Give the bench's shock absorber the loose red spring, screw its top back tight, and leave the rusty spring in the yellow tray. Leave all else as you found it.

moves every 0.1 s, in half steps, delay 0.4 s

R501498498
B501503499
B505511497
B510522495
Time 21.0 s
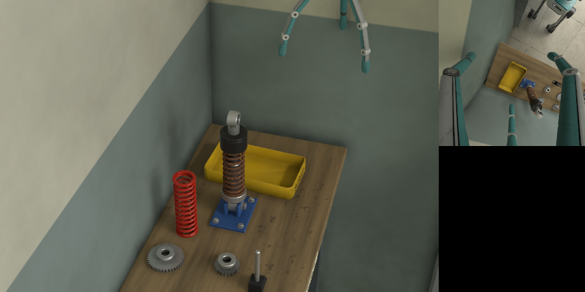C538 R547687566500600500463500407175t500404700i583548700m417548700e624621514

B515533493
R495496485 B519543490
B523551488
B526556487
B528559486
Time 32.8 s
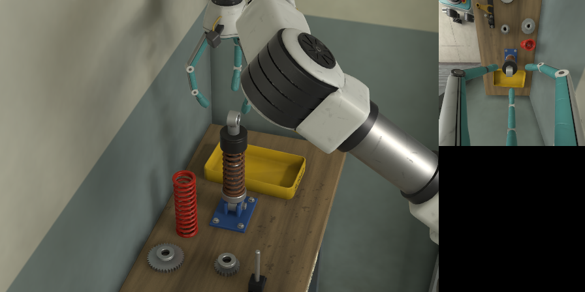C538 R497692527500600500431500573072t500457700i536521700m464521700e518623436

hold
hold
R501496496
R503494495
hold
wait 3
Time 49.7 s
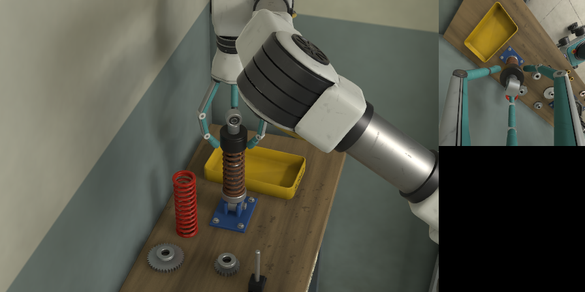C538 R499716529500600500487500401060t500464699i531519699m469518699e517624439

R501498498500644500500e499504511
R501498498500644500500e500502508
R501498498500644500500e500502508
R501496498500644500500e496508507
R501496496500644500500
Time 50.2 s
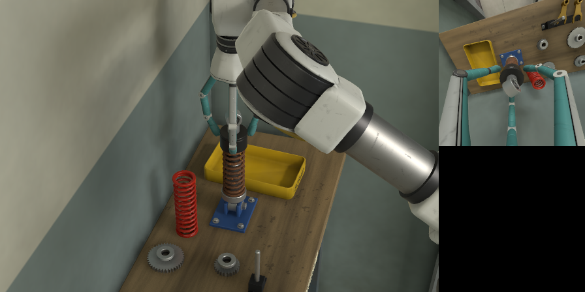C538 R499715529500600500408500461060t500464699i531519699m469518699e517625439

R501496496500644500500e477534501
R499498496500640500500
R501498498500630500500
R503498497500610500500t500502500i498499500m502499500e480536502
R501498498502574499500t500504500i496497500m504498500
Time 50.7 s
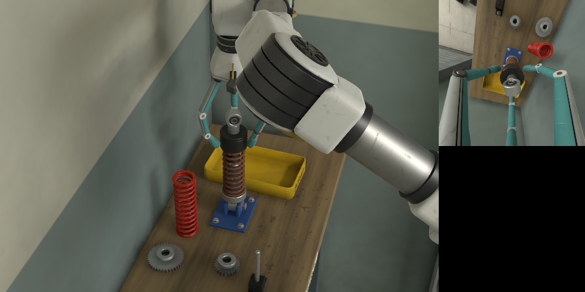C538 R499715529500600500420500559060t500464699i531519699m469518699e516626439

hold
Rt500504500i496497500m504498500
R501496498500496500500t500504500i496498500m504497500
R501496498500466500500i500501500m499500500
R501496498500432500500t500508498i488493497m512493497e513480515
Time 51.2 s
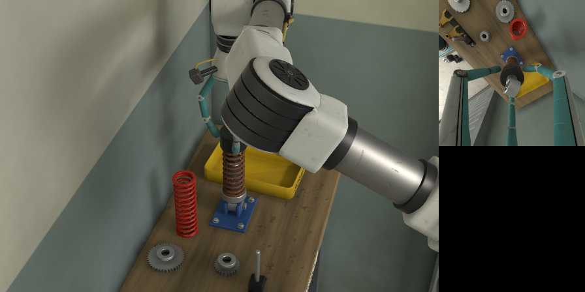C538 R499715529500600500494500600056t500466699i530517699m470517699e511633437

R501496498500398500500t500519495i475485492m526486492
R501496498500376500500t500528491i466478486m536481486e536448522
R501494498500364500500e546438528
R501492498501358502500t500526492e552434534
R501492498501356502500m534480487e548444534
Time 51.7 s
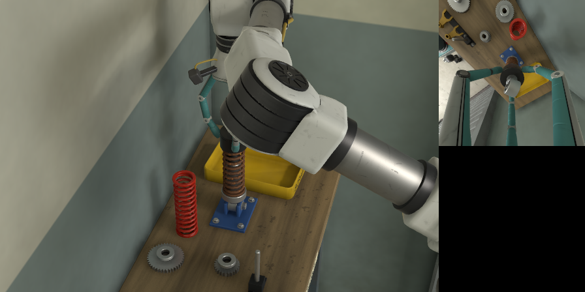C538 R499715529500600500483500599050t500469699i527516699m472515699e512632437

R499492498500356500500e546452534
R499492498500356500500e542462533
R499492498500356500500e537468533
R501492498500356500500e540470534
R501490496500358500500e545468539
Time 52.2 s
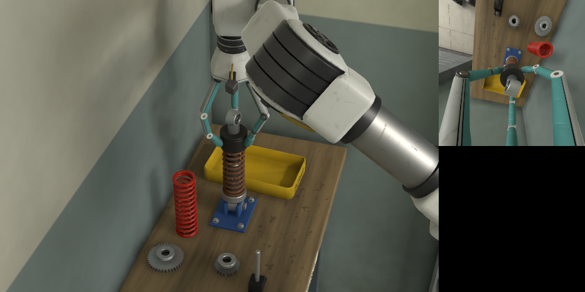C538 R499715529500600500410500544047t500471698i526515699m475516699e520620441

R501490496500358500500e543472539
R501490496500356500500e525484528
R501490496500356500500e507498515
R501492496500356500500e499504509
R501492496500356500500e495506506
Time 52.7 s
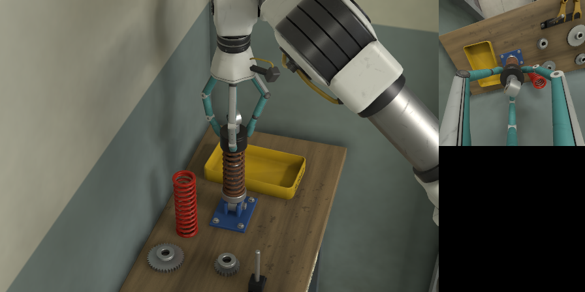C538 R499715529500600500416500445047t500471698i526515699m474516699e530612446

R501490496500356500500e501504510
R501490496500356500500e498504507
R501492496500356500500e500504508
R503490495501356502500e498504507
R503492495501356502500e496506507
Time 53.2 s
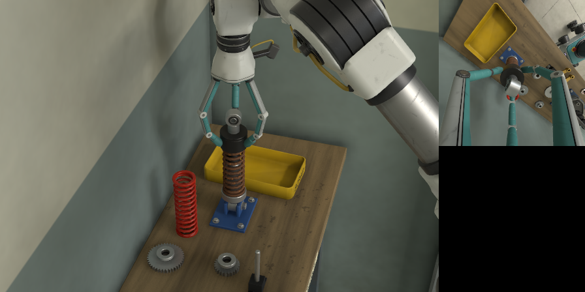C538 R499715529500600500494500400047t500471698i526515699m474516699e533609449

R503490495500358500500e498504507
R501490496502358499500e496506507
R501490496502356499500e499504511
R503488497501356502500m533479487e499504509
R503488497500356500500e501502510
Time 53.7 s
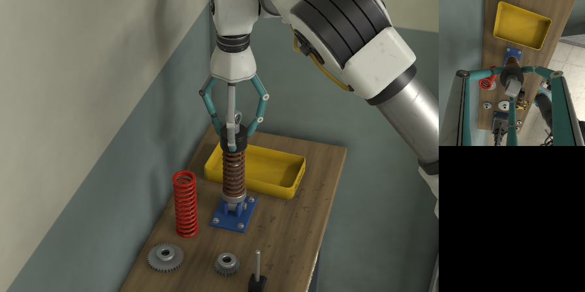C538 R499715529500600500588500453047t500471698i526515699m474516699e533609449

R503486497500358500500e499504511
R501486498500370500500e509498516
R501484498501388502500
R503484497501426502500
hold
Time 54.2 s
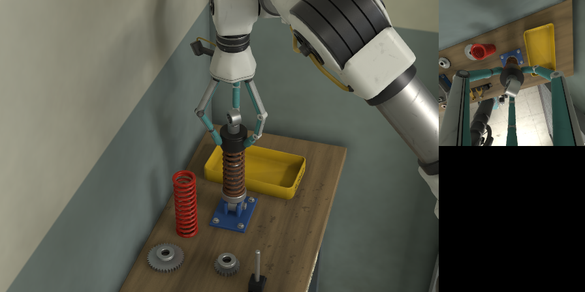C538 R499715529500600500591500542047t500470698i526515699m474515699e533609448

hold
hold
hold
R501488498t500520495i476484491m526485491
R501492498t500507499i492494498m509495498
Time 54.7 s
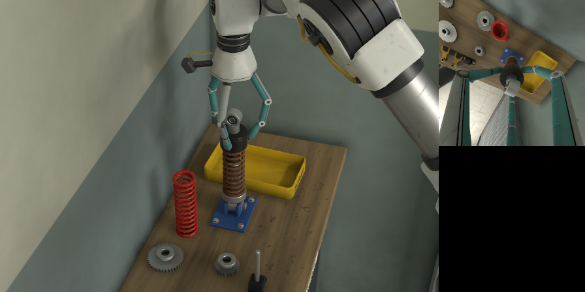C538 R499715529500600500532500595047t500470698i526515699m474515699e536607450

R501496498t500499500i501500500m499500500
R501498496500502500500i501501500m499501500
R501502496500506500500t500499500i501501500m499501500
R501504496499516498500t500499500i502502500m499501500
R503502497500542500500t500497500i503502500m497501500
R501500498500572500500
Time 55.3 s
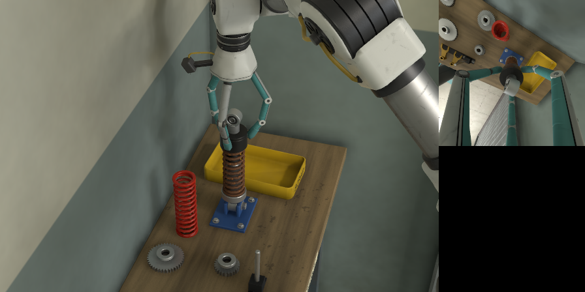C538 R499714529500600500531500595050t500468699i527515699m472515700e536607451

R501498496500602500500i502501500m498501500
R501496496500622500500t500499500i502501500m499501500
R501498496500634500500
R501496496500640500500
R501496498500642500500
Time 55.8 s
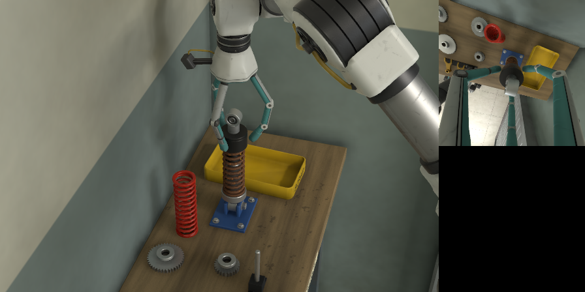C538 R499715529500600500555500583057t500465699i530517699m469517700e534609449

R501496496500642500500
R501498498500642500500
R501498496502642499500e466542492
R501498498502642499500e480526498
R501496498502642499500e492512502
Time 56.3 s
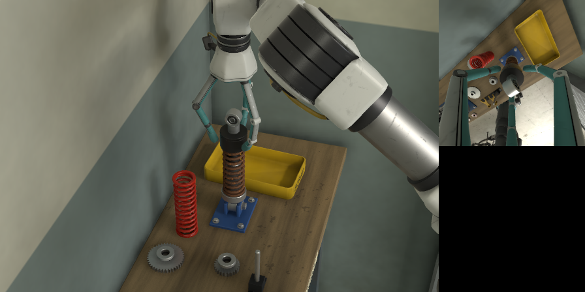C538 R499715529500600500600500501059t500464699i532518699m469518700e523617443

R501496498500642500500t500499500e494510508
R501496498500642500500e499504511
R501496498500642500500e499504511
R501496498500642500500t500500501e500502508
R501496498500642500500e495510504
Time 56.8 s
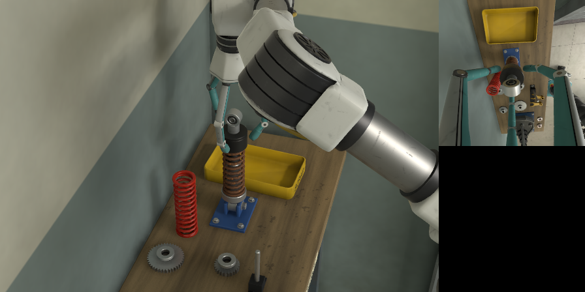C538 R499715529500600500553500415059t500464699i532518699m469518700e517624439

R501498496500642500500e496508507
R501498496500642500500e498506507
R501496498500642500500e496508507
R501496498500642500500e501502510
R501496498500642500500e497506511
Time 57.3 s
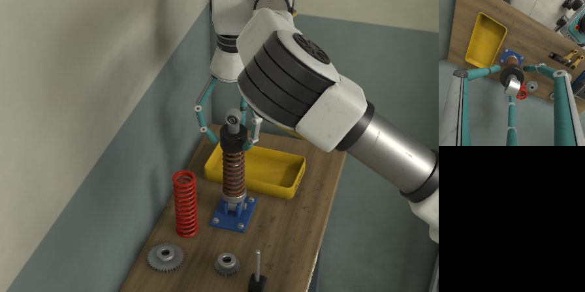C538 R499715529500600500455500411060t500463700i532518699m469518700e517624439

R499498496500642500500e500502508
R501496498500642500500e500502508
R501498498500642500500e498506507
R501496498500642500500
R501498498500642500500e477534501
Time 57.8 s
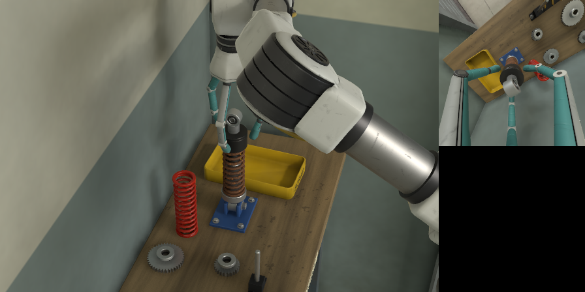C538 R499715529500600500400500493060t500463700i532518699m469518700e517625439

R499498496502640499500
R501498496502628499500e476538497
R501498498500610500500t500504500i498499500m503499500
R501496498501572502500t500506500i496498500m505498500
Rt500506500
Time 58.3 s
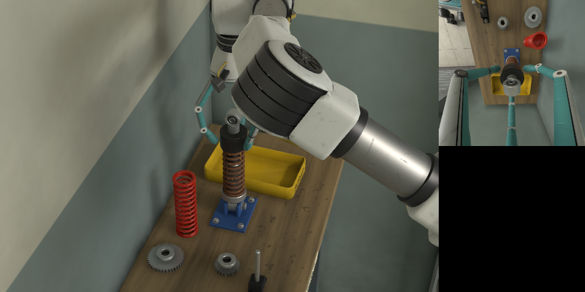C538 R499715529500600500442500581060t500463700i532518699m469518700e515627438

Rt500506500i496498500m504497500
R501496498500496500500t500501499i496498500m500499500
R501498498500468500500t500502499i499499500m501498499
R501496498500434500500t500513497i487492497m514491496e512482513
R501496498500400500500t500524494i475485492m528485491
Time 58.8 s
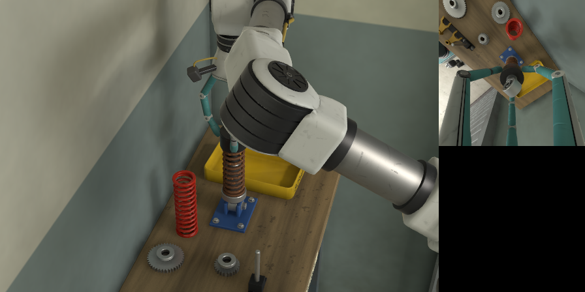C538 R499715529500600500498500600051t500468700i528516699m472517700e511633437

R501494498500376500500t500531490i466479486m536481486e536448522
R501494498502362499500m536481486e547436530
R499492498500358500500t500529491i467478487
R499492498500356500500t500528491i467477486e548446534
R499492498500356500500e547452532
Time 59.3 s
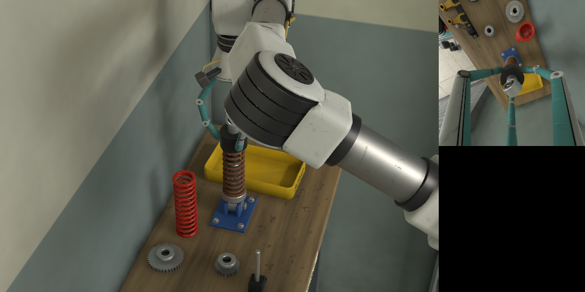C538 R499715529500600500469500595048t500470699i526516699m473515699e513630437

R499490498501356502500e543458533
R499490496501356502500
R499490496500356500500i467477486m535482486
R499490496500356500500
R499490496500358500500
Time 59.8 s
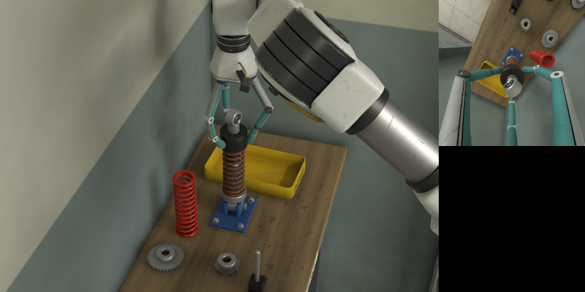C538 R499715529500600500401500514047t500471699i526516699m474515699e522618442

R501490496500358500500e530482529
R500490494500356500500e511496515
R500490494502356499500i467476486m535482487e499504509
R500490494500356500500e495506506
R503490495501356502500e499504509
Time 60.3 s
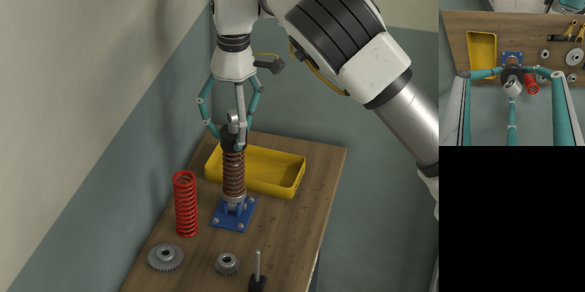C538 R499715529500600500437500422047t500471699i526516699m475515699e531610448

R503490495500356500500e499504509
R503490495500356500500e501504510
R503490495500356500500e499504509
R503490497500356500500e496506507
R503490497501358502500e499504509
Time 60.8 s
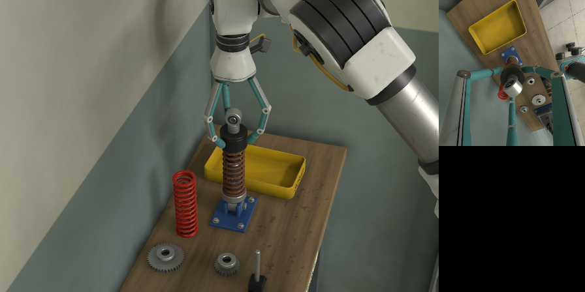C538 R499715529500600500535500406047t500471699i526516699m475515699e533609449

R503490497501358502500e496506507
R503490497501356502500e503502510
R503488497502356499500e499504509
R503486497502356499500i468475486m536483487e501502510
R502486499500358500500e499504511
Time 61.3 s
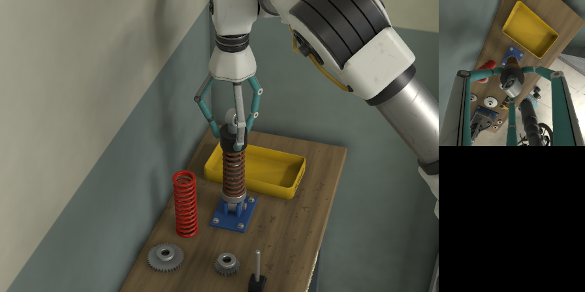C538 R499715529500600500596500472047t500471699i526516699m475515699e533609448

R501490498500370500500e508500519
R502494499500388500500i465480486m532479487e519494528
R500494500500426500500
Rt500528492i464481486m531478487
R499496498
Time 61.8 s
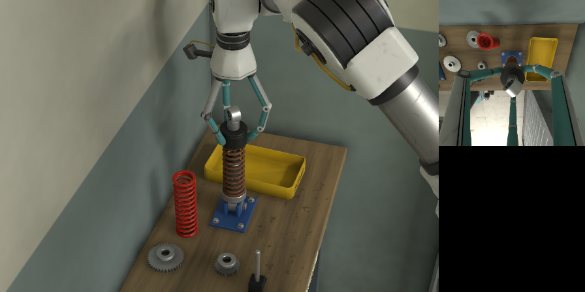C538 R499713529500600500566500575047t500471699i529513699m477518699e533608448

Ri463481485m531478487
hold
hold
R501480498
R501462498
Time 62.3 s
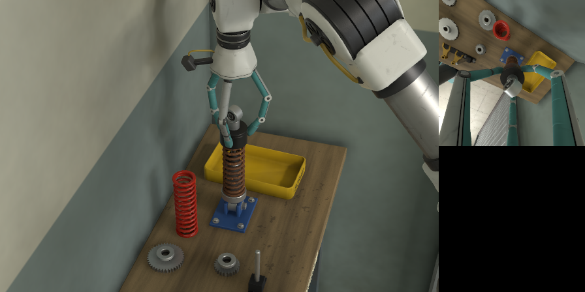C538 R499713529500600500530500595046t500471699i528514699m476517699e536607450

R505436494500506500500
R512422492500514500500
R521430487500528500500
R528448483500538500500i464481486m532477487
R534470481500546500500
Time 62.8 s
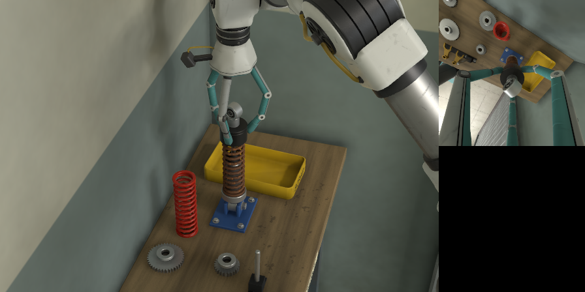C538 R499710529500600500531500595046t500471699i527515699m476516699e537606450

R536482481500548500500
R536492481500548500500
R536494481500548500500
R535498479500548500500
R538500480500550500500t500527492i466478486m535480486
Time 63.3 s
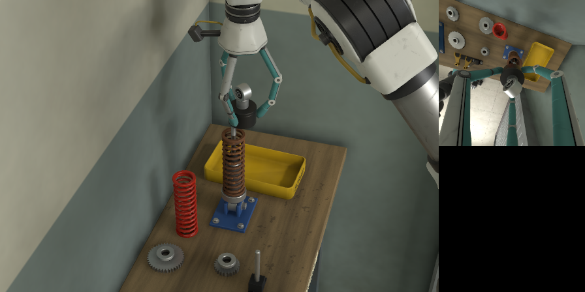C538 R503700527500600500549500587047t500471699i526515699m475516699e539603444

R536502481500548500500
R536504481500548500500
R536508481500548500500i466477485m534480486
R536512481501548498500
R536516481501548498500
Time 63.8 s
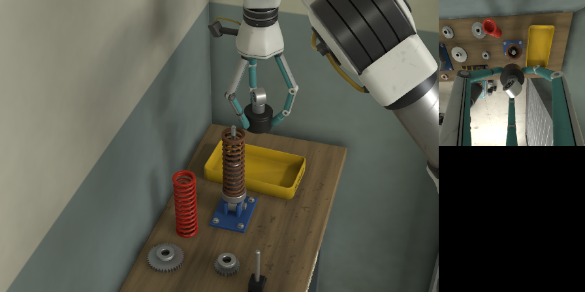C538 R510700524500600500576500565046t500471699i525517699m474514699e537603438

R536522481500548500500
R536532481500548500500
R536544481500548500500m534481486
R533568484500544500500
R526592484500538500500
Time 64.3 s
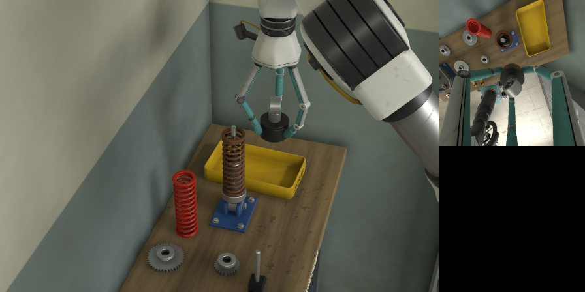C538 R518702520500600500594500535047t500471699i526516699m474515699e535604432

R519614488502526499500
R512626492
R505632496i466477485m534481486
R503634497
R501632498500500500500
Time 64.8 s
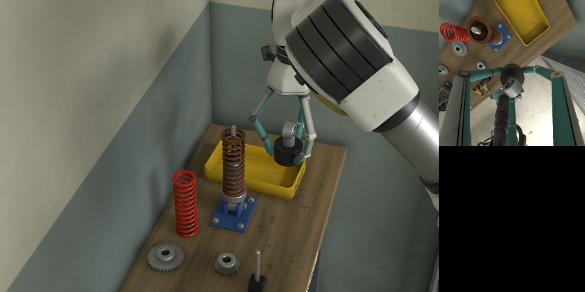C538 R524714517500600500600500503047t500471699i526516699m475515699e530608431

R501624496
R503602495
R503576495
R501546498
R501528498
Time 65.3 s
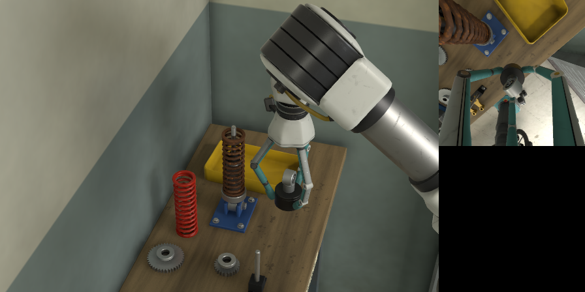C538 R526745517500600500600500497046t500471699i527515699m475515699e524616441

R501518498
R501514498
R501508498
hold
hold
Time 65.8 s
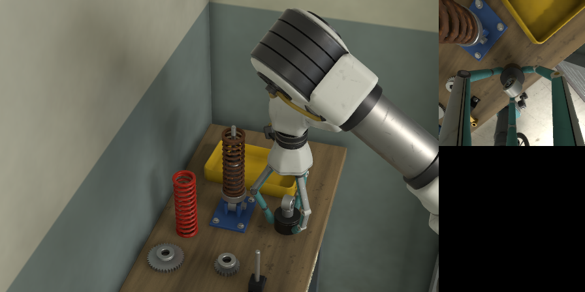C538 R526759517500600500600500497046t500471699i527515699m475515699e521622449

hold
R499500498
R499502498
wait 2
Rt500520495i473482490m525485491
R501500496t500507499i491494498m509495498
R501498496t500499500i500501500m499500500
R501496496t500499500i501501500m499500500
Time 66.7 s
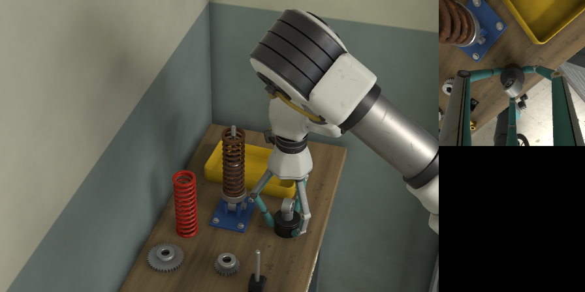C538 R526761517500600500600500497046t500471699i527515699m476516699e521623451

Rt500498500i501501500m499500500
R501492498t500500499i500499500
R501478498t500497500i502501500m497502500
R501460498t500495500i504502500m494503500
R501432498i503502500m495502500
R501406498i501501500
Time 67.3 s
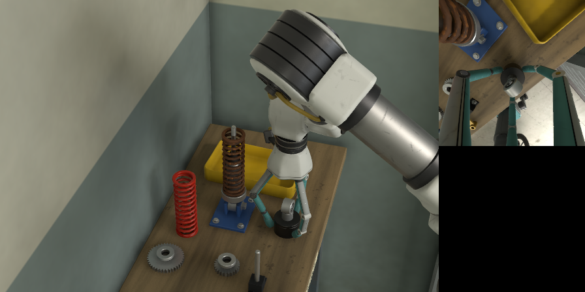C538 R526761517500600500600500497051t500469699i529517699m474517699e521623451

R501384498
R501370496
R501364498
R499362498
R496362499
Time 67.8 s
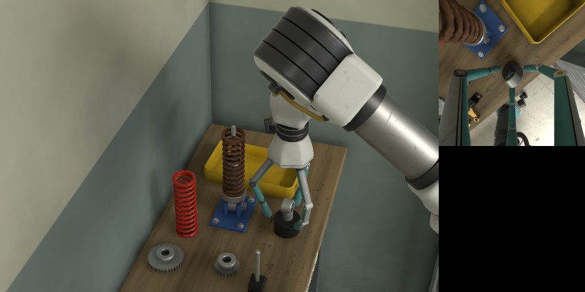C538 R526754517500600500600500497061t500464699i533519699m468519699e522619445

R487364504
R466376512
R442390524
R417420536
R400446543
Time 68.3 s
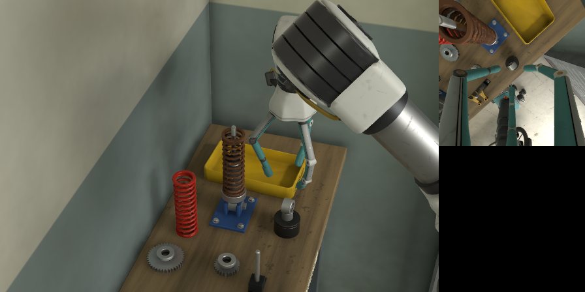C538 R526728517500600501600500497061t500463699i532519699m468519699e527611433

R398474544
R405490539
R433506529
R459518517
R481536506
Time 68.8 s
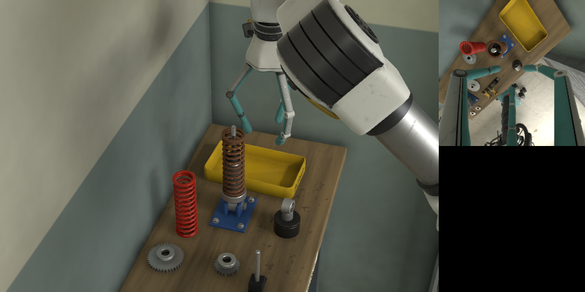C538 R513704523500600500600500497061t500463699i532519699m468519699e527611433

R494550500
R499562496
R501564498e489518518
R501560498
R501550498
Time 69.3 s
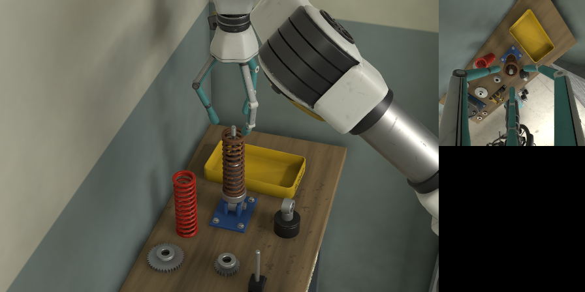C538 R500705529501600500600499497061t500463699i532519699m468519699e523617440

R501532498
hold
hold
Rt500502500i498499500m502498500
Rt500504500i496498500m503497500
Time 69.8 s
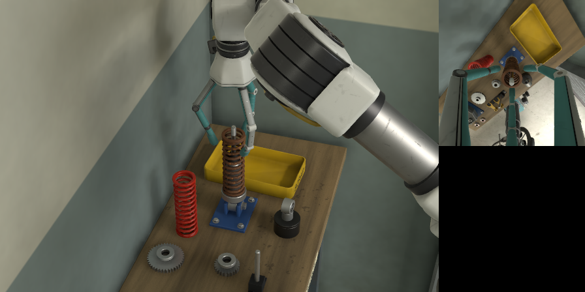C538 R499719529500600500600500497061t500463699i532519699m468519699e521620442

Rm504497500
Rt500504500i496498500m504498500
Rt500504500i496498500m504498500
Rt500504500i496498500m504498500
Rt500504500i496498500m504498500
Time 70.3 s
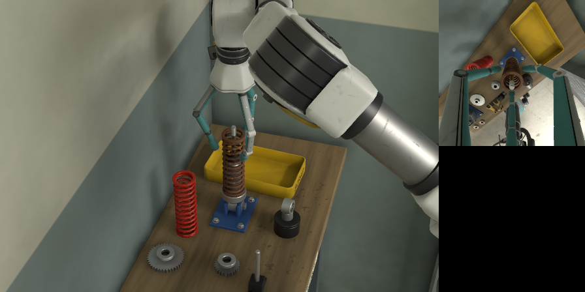C538 R499721529500600500600500497055t500466699i530517699m470517699e520621442

Rt500504500i496498500m504498500
Rt500499500i496498500m504498500
Rt500504499i495497499m505497499
Rt500515496i482489494m517490494
Rt500525492i470483488m529483488
Rt500528491i466480486m533481486
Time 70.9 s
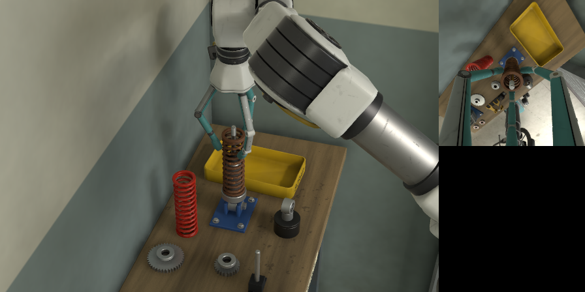C538 R499721529500600500600500497043t500471699i524514700m477513699e520621442

Rt500526491
Rm533480486
Rt500525492
Ri467479486
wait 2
R501480496
R501462496
R501428498
R501400496
R501374496
